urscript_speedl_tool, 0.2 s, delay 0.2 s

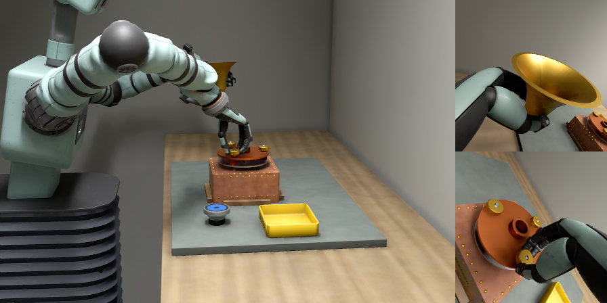R 12 379 1502, 0 100 0, 89 0 45, 18, tips 12 24 104, 20 55 105, 5 55 105. L -22 285 1969, 9 31 -95, -100 0 -9, 28, tips 13 -18 105, 20 -59 106, 5 -59 105. Base. Camera 1363, 0 25 97, 100 1 0

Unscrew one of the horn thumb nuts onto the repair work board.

speedl(in_tool([0.002, -0.001, -0.007, 0.00, 0.00, 0.00]), a=5) # right
rq_move(245) # right
set_thumb([0.000, 0.000, 0.000]) # right
set_index([0.000, 0.000, 0.000]) # right
set_middle([0.000, 0.000, 0.000]) # right
speedl(in_tool([-0.001, 0.001, -0.001, 0.00, 0.00, 0.00]), a=5) # left
rq_move(212) # left
set_thumb([0.000, 0.000, 0.000]) # left
set_index([0.000, 0.000, 0.000]) # left
set_middle([0.000, 0.000, 0.000]) # left
set_base([0.000, 0.000, 0.00])
